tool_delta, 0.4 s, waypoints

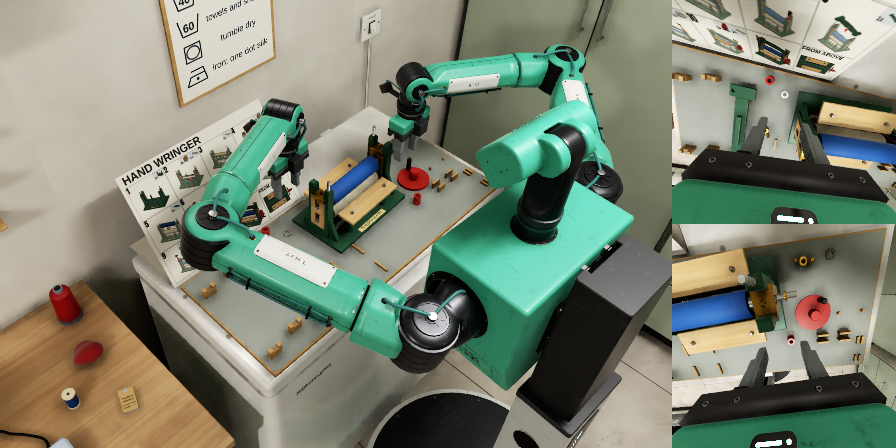R 194 1090 1260, 0 100 0, 65 0 76, 48. L -100 1081 1113, 0 100 1, 66 -1 76, 48. Camera 1267, 1 74 68, 100 -2 0

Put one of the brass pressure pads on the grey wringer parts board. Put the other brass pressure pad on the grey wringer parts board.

R565486443500500500500 L446555451500500500500
